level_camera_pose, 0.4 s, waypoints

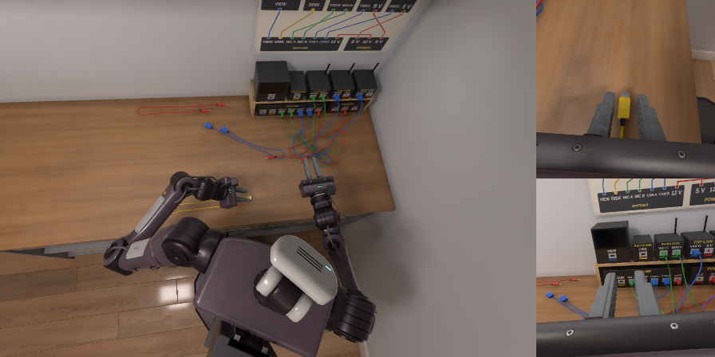R 259 889 375, -19 9 98, 98 0 19, 20. L 42 1098 302, 70 71 10, 14 0 -99, 25. Base. Camera 1149, 12 94 32, 99 -12 0
R565722344481509598598500519020 L511775325570571510514500401025 B500500500

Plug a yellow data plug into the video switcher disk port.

L511783326570571509513500401025
